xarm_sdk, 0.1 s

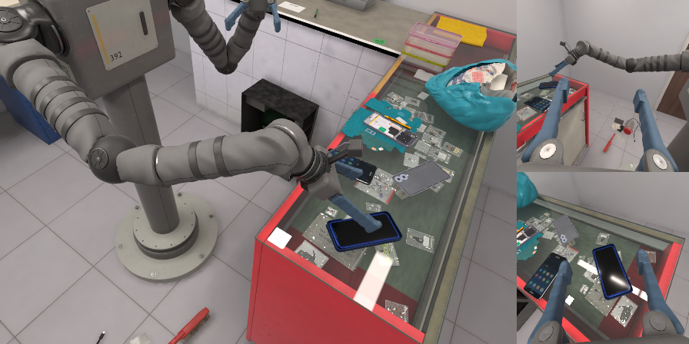R 820 9 1041, 61 50 -61, 64 -77 1, 124. L 330 249 1182, 48 -88 -7, -88 -47 -9, 124. Camera 860 -471 1585, -36 55 -75, 80 60 5
right.set_servo_cartesian([820.3, 8.7, 1041.1, 179.2, -52.3, 40.3])
right.set_gripper_position(849)
left.set_servo_cartesian([329.7, 249.1, 1181.7, -127.9, -83.5, -113.6])
left.set_gripper_position(850)

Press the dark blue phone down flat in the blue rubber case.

finish()
